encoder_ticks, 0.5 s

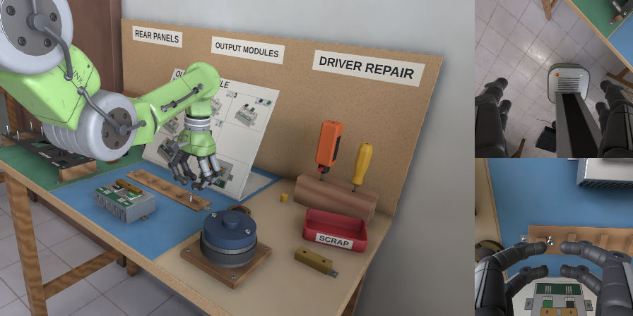R joints 25 -3 30 73 137 125 55, 448 -370 843, 0 1 -100, 56 83 1, 15, tips 18 -16 130, 18 15 130, -18 16 130, -18 -16 130. L joints -6 -56 91 83 107 162 -156, 351 166 1024, 0 0 -100, 0 -100 0, 126, tips 18 74 147, 18 -74 147, -18 -74 147, -18 74 147. Torso joints 793. Base. Camera -291 -418 1227, 92 -7 -38, -4 -100 9
2337,2011,2395,2878,3604,3467,2678,15,18,-16,130,18,15,130,-18,16,130,-18,-16,130,1975,1406,3078,2998,3271,3893,272,126,18,74,147,18,-74,147,-18,-74,147,-18,74,147,793,0,0,2048

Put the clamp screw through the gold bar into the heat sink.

2341,2023,2383,2871,3605,3455,2720,15,18,-16,130,18,15,130,-18,15,130,-18,-16,130,1974,1406,3078,2997,3271,3893,272,126,18,74,147,18,-74,147,-18,-74,147,-18,74,147,793,0,0,2048
